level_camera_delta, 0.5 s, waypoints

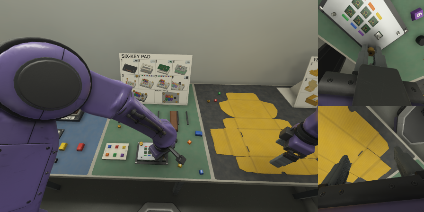R 446 484 198, 0 100 0, -66 0 -75, 94. L 13 594 223, 0 100 0, 81 0 58, 16. Base. Camera 637, 0 75 66, 100 0 0

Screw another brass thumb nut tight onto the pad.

R500500500500500500500 L500503500500512500494 B501500500
